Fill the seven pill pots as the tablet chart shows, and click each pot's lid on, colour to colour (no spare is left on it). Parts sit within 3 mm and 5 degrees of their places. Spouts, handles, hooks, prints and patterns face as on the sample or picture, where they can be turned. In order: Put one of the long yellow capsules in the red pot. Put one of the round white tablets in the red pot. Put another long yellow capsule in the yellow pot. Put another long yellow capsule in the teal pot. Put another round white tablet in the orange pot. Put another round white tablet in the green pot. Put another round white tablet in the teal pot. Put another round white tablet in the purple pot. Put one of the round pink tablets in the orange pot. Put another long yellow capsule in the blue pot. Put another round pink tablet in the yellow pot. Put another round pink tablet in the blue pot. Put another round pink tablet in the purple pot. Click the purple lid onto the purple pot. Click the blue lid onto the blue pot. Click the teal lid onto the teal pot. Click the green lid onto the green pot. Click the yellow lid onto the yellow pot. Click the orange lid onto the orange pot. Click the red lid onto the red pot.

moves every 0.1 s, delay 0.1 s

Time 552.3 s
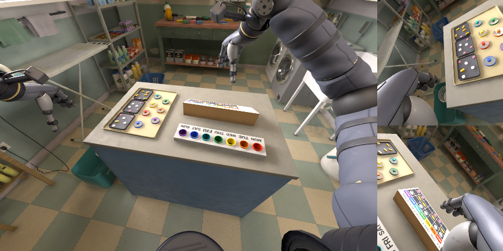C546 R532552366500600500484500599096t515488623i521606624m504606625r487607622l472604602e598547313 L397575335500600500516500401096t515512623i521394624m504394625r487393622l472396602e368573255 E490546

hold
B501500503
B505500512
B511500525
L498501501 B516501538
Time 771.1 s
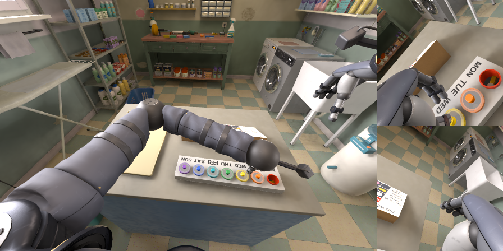C542 R596554330500600500535500594096t515488623i521606624m504606625r487607622l472604602e626549251 L554615320501600500456500410024t514473624i524434626m506434625r490459560l479461555e472563331 E520542

L448500520500503501500r500501505l500499503e442495508
L449500520500503501500e442494503
L449500520500503501500r500500502l500499503e440496498
L449501520499503500500r500500501l500500502e437496493
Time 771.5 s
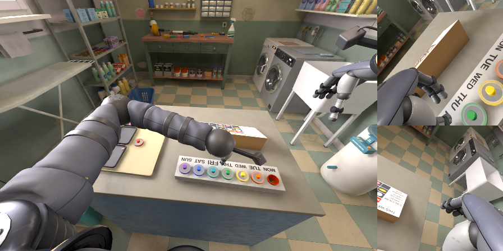C542 R596554330500600500535500594096t515488623i521606624m504606625r487607622l472604602e626549251 L532615329500600501452501412024t515473624i524433626m506434625r490460565l478460558e447562335 E520542

L449501520499503500500e438495488
L449500520500504500500e438495482
L449500520500504500500l501501500e440494477
L448500520500504500500e443494472
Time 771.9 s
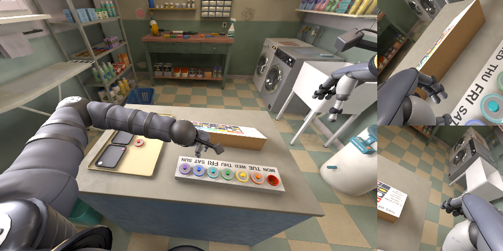C542 R596555330500600500535500594096t515488623i521606624m504606625r487607622l472604602e626549251 L510616338501600500447500415025t515473624i524433626m506434625r490460566l478460559e419561330 E520542

L448500520500503501500e447495469
L449499520500503500500e453494466
L449500520500504500500
L449500520500504500500
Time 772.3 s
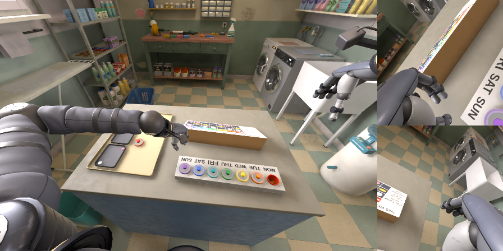C542 R596554330500600500535500594096t515488623i521606624m504606625r487607622l472604602e626549251 L487616347500600500442500418025t515473624i524433626m506434625r490460566l479461559e396557317 E520542

L449500520500504500500
L449500520500503500500
L449500520500503501500
L449501521500504501500
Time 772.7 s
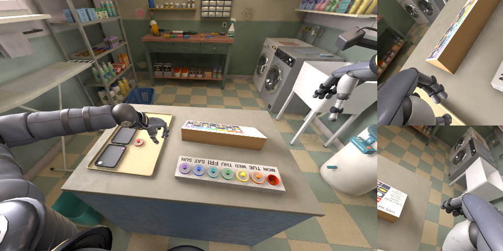C542 R596554330500600500535500594096t515488623i521606624m504606625r487607622l472604602e626549251 L463616357500600500438500422025t515473624i524433626m506434625r490460566l479461559e378556298 E520542

L449501521
L449501520500503500500
L453507518500503500500
L460514515501503500500
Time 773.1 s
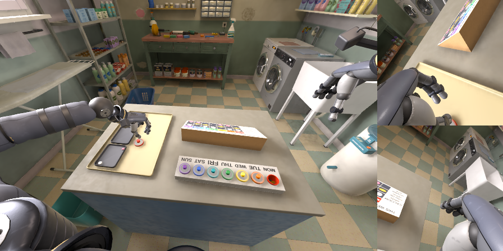C542 R596554330500600500535500594096t515488623i521606624m504606625r487607622l472604602e626549251 L443616365501600500435500424025t515473624i524433626m506434625r490460566l479461559e374556290 E520542

L476521509
L491522504500501501500
L499515501
hold
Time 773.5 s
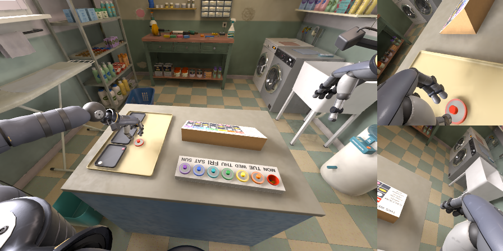C542 R596554330500600500535500594096t515488623i521606624m504606625r487607622l472604602e626549251 L434625368500600500433500426025t515473624i524433626m506434625r490460566l479461559e373556288 E520542

hold
hold
hold
L500508500
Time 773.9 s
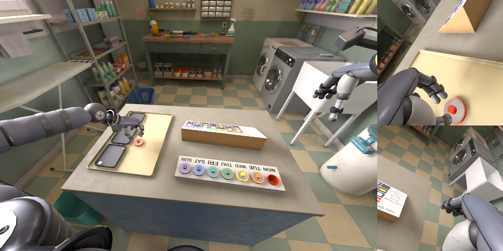C542 R596554330500600500535500594096t515488623i521606624m504606625r487607622l472604602e626549251 L435625368500600500433500426025t515473624i524433626m506434625r490460566l479461559e373556289 E520542

L500517500
L500518500
L500515499
L500508499
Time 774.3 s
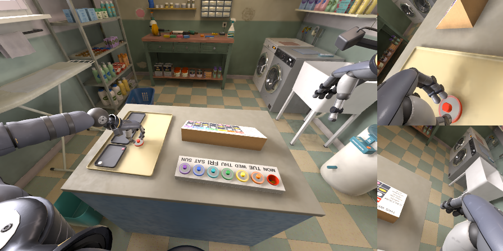C542 R596554330500600500535500594096t515488623i521606624m504606625r487607622l472604602e626549251 L434631368500600500433500426025t515473624i524433626m506434625r490460566l479461559e374557290 E520542

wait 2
Lt501499500
Lt501496500i500505500m500504500
Lt500495500i500506500
Lt500495500m500505500
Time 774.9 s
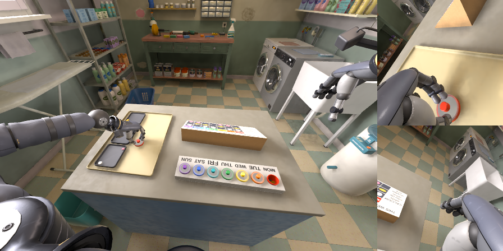C542 R596554330500600500535500594096t515488623i521606624m504606625r487607622l472604602e626549251 L434632368500600500433500426024t515473624i524434626m506434625r490460566l479461559e374557290 E520542

Lt500496500i500506500m500505500
Lt500496500i500506500m500505500
Lt500496500i500506500m500505500
Lt500501500i499500499m500505500
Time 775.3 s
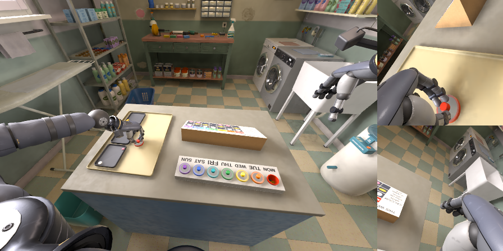C542 R596554330500600500535500594096t515488623i521606624m504606625r487607622l472604602e626549252 L434632368500600500433500426011t515468625i524441626m506441625r490460566l479461559e374557290 E520542

Lm500505500
Lt500497499i499504499m500501500
Lt501492498i499507499m500501499r500500499
Lt501487497i499509499m500503498r500500497l500500498
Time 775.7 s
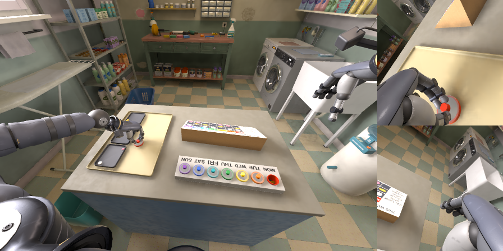C542 R596554330500600500535500594096t515488623i521606624m504606625r487607622l472604602e626549251 L435632368500600500433500426010t515468625i523442625m506444626r490460566l479461559e374557290 E520542

Lt501485496i499508497m499504497l501500497
Lt501486496i499508497r500500497
Lr500500497l501499497
Lr500500497
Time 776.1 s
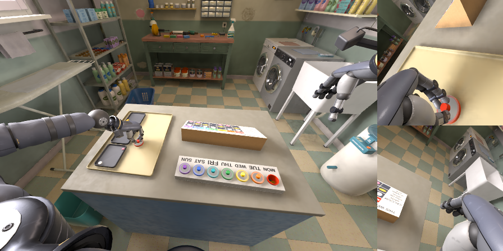C542 R596554330500600500535500594096t515488623i521606624m504606625r487607622l472604602e626549251 L435632368500600500433500426008t514467625i524444626m506444625r490460563l479461557e374557290 E520542

L500498500
L500494500r500500497l500500498
L500483500
L502473499
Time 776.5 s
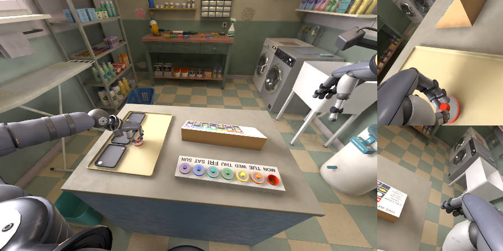C542 R596554330500600500535500594096t515488623i521606624m504606625r487607622l472604602e626549251 L434631368500600500433500426007t514466624i525444626m506444624r490460560l479460554e374557290 E520542

L508465497t503488496r500499498l500499498
L517462494
L532471489500501500500
L543485484500502500500r499499499l500499499
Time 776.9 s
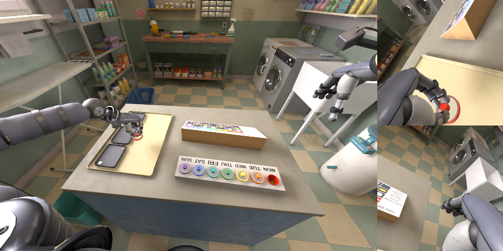C542 R596554330500600500535500594096t515488623i521606624m504606625r487607622l472604602e626549251 L438617367500600500433500426007t514466624i525444626m506444624r491459557l479459552e373556288 E520542

L549494482500502500500
Re499500500 L550498482500502500500e513498523
L551500482500502500500t504488497i497508497r500498499e515497527
L550500482500502500500e519499529
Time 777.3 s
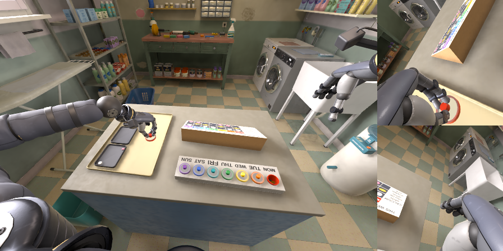C542 R596555330500600500535500594096t515488623i521606624m504606625r487607622l472604602e626549251 L461613358500600500431500428007t514466624i525444626m506444624r490459556l478458551e379556298 E520542

L550501481499502500500e522501530
L550500481500502499500e526501531
L550500481500502499500
L550500481500503500500
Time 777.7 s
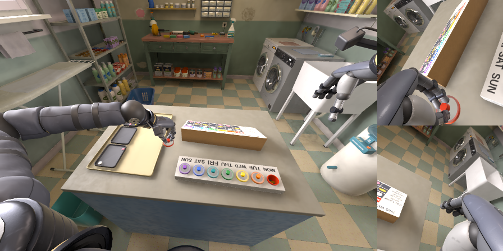C542 R596554330500600500535500594096t515488623i521606624m504606625r487607622l472604602e626549252 L480613351500600500429500430007t514466624i524443626m506445624r490457556l478458551e386556308 E520542

L551499482500503500500
L550500482500502500500e542502531
L550500482500502500500e545499529
L550499481500502499500
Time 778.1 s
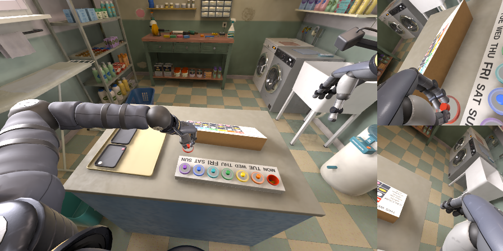C542 R596554330500600500535500594096t515488623i521606624m504606625r487607622l472604602e626549251 L502613343500600500426500433007t514466624i524443626m506445624r490457556l478458551e403557322 E520542

L550499481500503499500
L550500482
L550500482500502500500e554503515
L550500481500503500500e555501511
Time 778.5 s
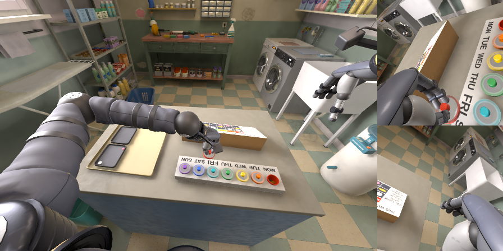C542 R596554330500600500535500594096t515488623i521606624m504606625r487607622l472604602e626549252 L523613335500600500424500435007t514466624i524443626m506445624r490457556l478458551e424558332 E520542

L549500481e554501507
L549500481500502500500t502488496m500503499e552501504
L550499482501502499500e552500500
L550500482500502500500
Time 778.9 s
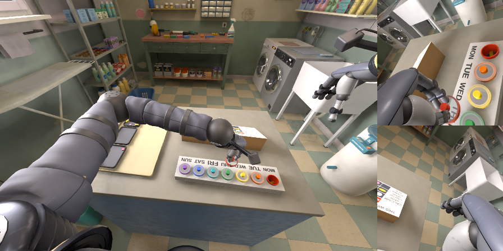C542 R596554330500600500535500594096t515488623i521606624m504606625r487607622l472604602e626549252 L548613326500600500421500438007t514466624i524443626m506444624r490457556l478458551e454558335 E520542

L550499482500502500500
L549500481500502499500
L546501482501502499500
L542504484e542500485
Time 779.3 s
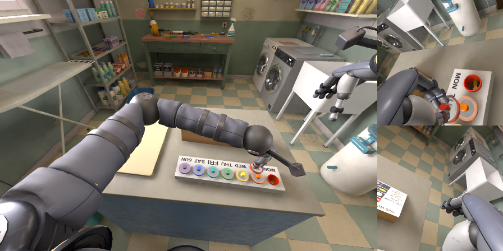C542 R596554330500600500535500594096t515488623i521606624m504606625r487607622l472604602e626549252 L567613319500600500420500440007t514466624i524443626m506444625r490457556l478458551e471559332 E520542

L530508489e528505488
L517511494e515512492
L507509498e506512496
hold
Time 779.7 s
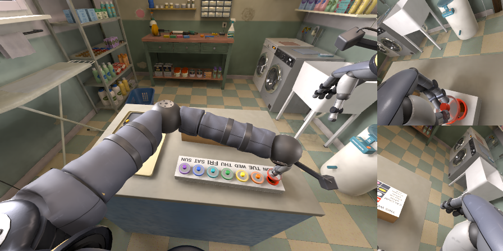C542 R596554330500600500535500594096t515488623i521606624m504606625r487607622l472604602e626549252 L581617313500600500419500441007t514466624i524443626m506444625r490457556l478458551e484563326 E520542

L499500500
L499500499500501500500
hold
hold
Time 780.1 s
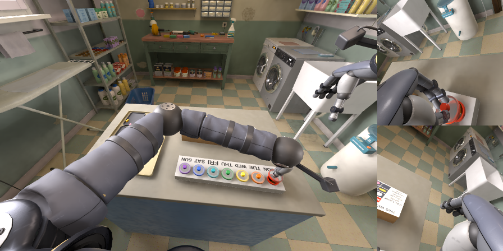C542 R596554330500600500535500594096t515488623i521606624m504606625r487607622l472604602e626549252 L581617313500600500419500442007t514466624i524443626m506444625r490457556l478458551e484563326 E520542

L501506501
L501512501e500513498
L501513500e499519497
L500510500e500516497
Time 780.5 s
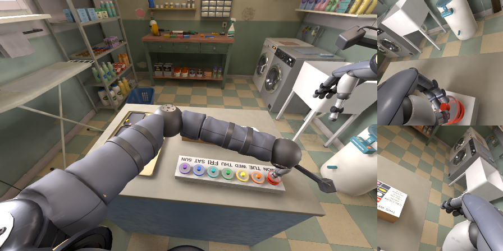C542 R596554330500600500535500594096t515488623i521606624m504606625r487607622l472604602e626549252 L581620313500600500419500442007t514466624i524443626m506444625r490457556l478458551e484566326 E520542

L500507500e500510498
L500506500
L500505500
L500506499
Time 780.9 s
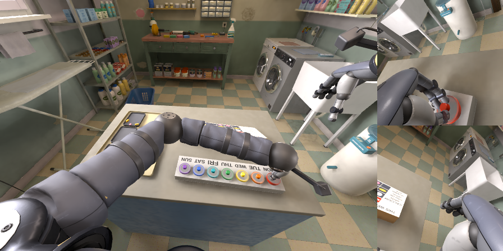C542 R596554330500600500535500594096t515488623i521606624m504606625r487607622l472604602e626549252 L582623313500600500419500442007t514466624i524443626m506444625r490457556l478458551e484571325 E520542

hold
L499506500
hold
Lt504489497i498510496
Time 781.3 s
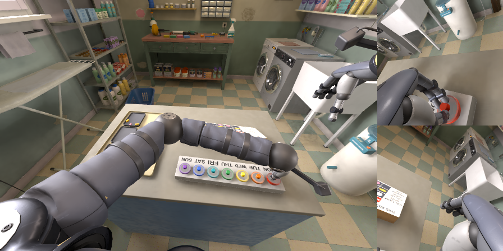C542 R596554330500600500535500594096t515488623i521606624m504606625r487607622l472604602e626549252 L582623314500600500419500442007t513466624i524443626m506444625r490457556l478458551e484571325 E520542

hold
L500504500
L499502500
hold
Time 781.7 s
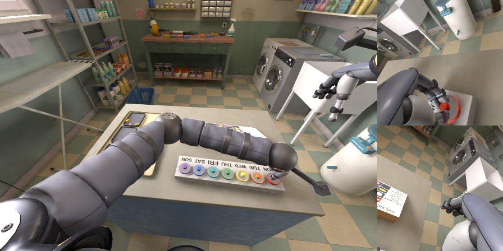C542 R596554330500600500535500594096t515488623i521606624m504606625r487607622l472604602e626549252 L582623314500600500419500442007t514466624i524443626m506444625r490457556l478458551e484571325 E520542

L499502500
L499500499
L499499499
L500499499
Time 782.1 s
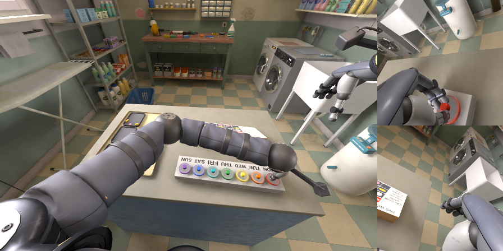C542 R596554330500600500535500594096t515488623i521606624m504606625r487607622l472604602e626549252 L581624313500600500419500442007t514466624i524443626m506444625r490457556l478458551e484571325 E520542

L501499499
L502500500
L502500501
L501500502
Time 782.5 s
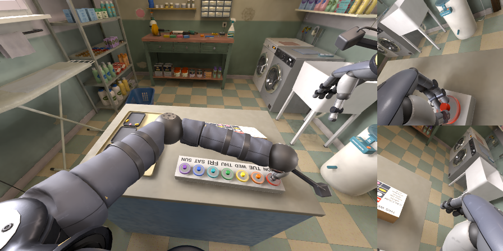C542 R596554330500600500535500594096t515488623i521606624m504606625r487607622l472604602e626549252 L582624313500600500419500442007t514466624i524443626m506445625r490457556l478458551e484571325 E520542

L500499502
L498500502
L497500501
L497500500
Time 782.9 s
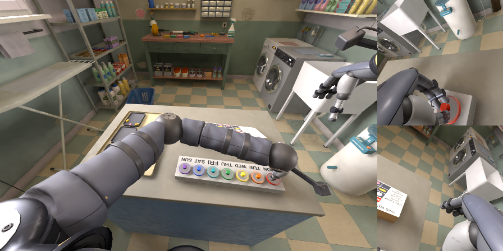C542 R596554330500600500535500594096t515488623i521606624m504606625r487607622l472604602e626549252 L581624314500600500419500442007t515467624i524443626m506445624r490457556l478458551e484571325 E520542

L498500499
L500500499
L501500499
L501502500
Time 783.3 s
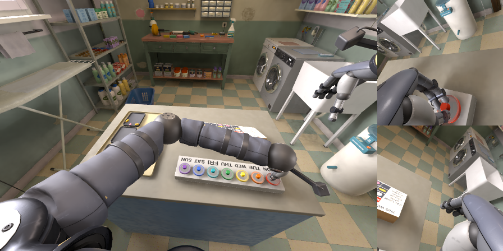C542 R596554330500600500535500594096t515488623i521606624m504606625r487607622l472604602e626549252 L581624313500600500419500442007t515466624i524443626m506445624r490457556l478458551e484571325 E520542

L500504500
hold
hold
L500507500
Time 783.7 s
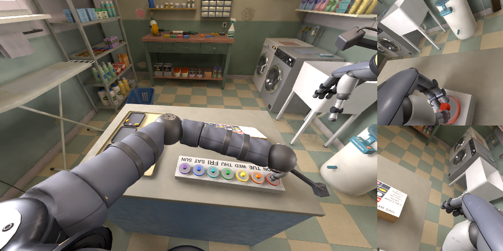C542 R596554330500600500535500594096t515488623i521606624m504606625r487607622l472604602e626549252 L581624313500600500419500442007t515466624i524443626m506445624r490457556l478458551e484572325 E520542

L500512500
L500516500
L500519500t502487497i499508498m500503499
L500520500e499514497
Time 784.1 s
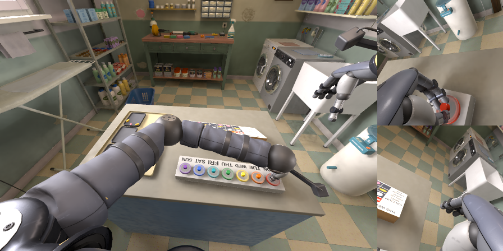C542 R596554331500600500535500594096t515488623i521606624m504606625r487607622l472604602e627549252 L582625314501600501419501442007t514466624i524443625m506445624r490457556l478458551e485573325 E520542

L500519500e498514497
L500513500e499513497
L500506500
L500501500
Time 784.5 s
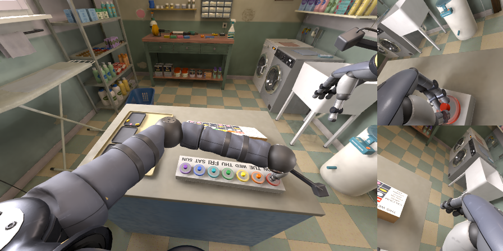C542 R596554331500600500535500594096t515488623i521606624m504606625r487607622l472604602e627549252 L582625314501600500419501442007t514466625i524444626m506445625r490457556l478458551e485575325 E520542

L500498500
L500497500
hold
hold
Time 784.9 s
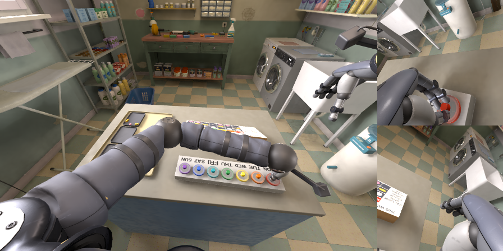C542 R596554330500600500535500594096t515488623i521606624m504606625r487607622l472604602e626549252 L581624313500600500419500442007t514466625i525443626m506445625r490457556l478458551e484575324 E520542

hold
L500498500t501491497i498506498
L500497500t500497499i499502499m500501499
L500497499t500501500i500499500m500499500
L500495499t500502500i500498500m500498500
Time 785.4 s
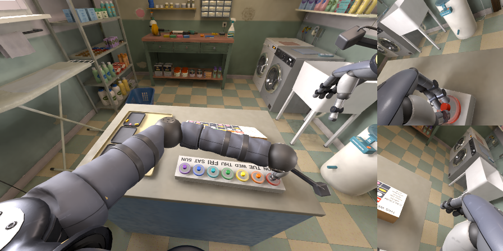C542 R596554330500600500535500594096t515488623i521606624m504606625r487607622l472604602e626549252 L581623313500600500419500442008t514467625i524443626m506445625r490457556l478458551e484575324 E520542

L500487499t500503500i500497500m500496500
L499479500t500507499i500491499m500492500r500501502l500501501
L496469499t501513499i499486499m500484500r500503503l501503503
L491462498t501520500i499480500m500478501r500502506l500502505e495471508
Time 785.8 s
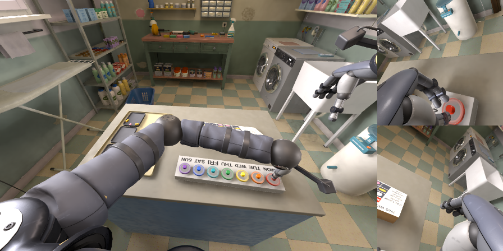C542 R596554330500600500535500594096t515488623i521606624m504606625r487607622l472604602e626549252 L581618313500600500419500442015t514470625i524439626m506441625r490457556l478459551e484572325 E520542

L482462495t501517500i499481500m501480500r500501504e488465511
L473464492r500500503l500500502e482472511
L468471491r500500502l501500502e479480510
L469477491m500498500r500500502e478487509
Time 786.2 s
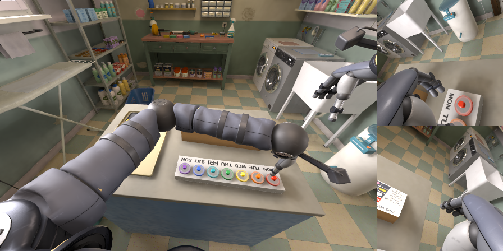C542 R596554330500600500535500594096t515488623i521606624m504606625r487607622l472604602e626549252 L574602311500600501419501442057t515489624i523417626m506417625r490459561l478461556e479561329 E520542

L474483493r500500502
L481488495r500500502l500500502
L490494496r500500502
Lr500500502l500500502
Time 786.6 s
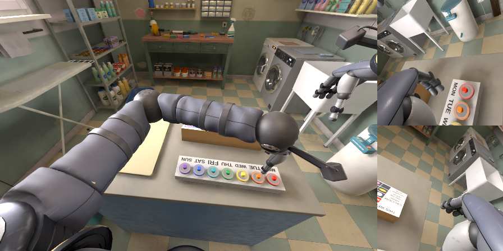C542 R596554330500600500535500594096t515488623i521606624m504606625r487607622l472604602e626549252 L563594308500600501419501442060t515491624i523416626m506416625r490459564l479461557e471556332 E520542

L500500500
hold
hold
hold
